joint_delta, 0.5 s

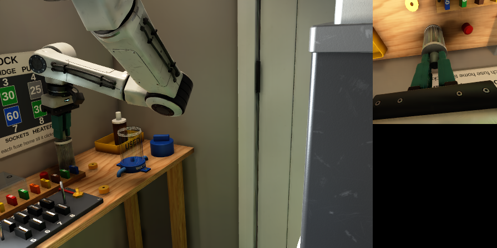R joints -85 -47 87 121 47 -99 19, 713 -252 117, 17 0 -98, -1 100 0, 17. Torso joints 506. Base. Camera -60 367 405, 47 -83 -29, -88 -48 -5

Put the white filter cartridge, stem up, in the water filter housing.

R465446592558595425548483 B500500500
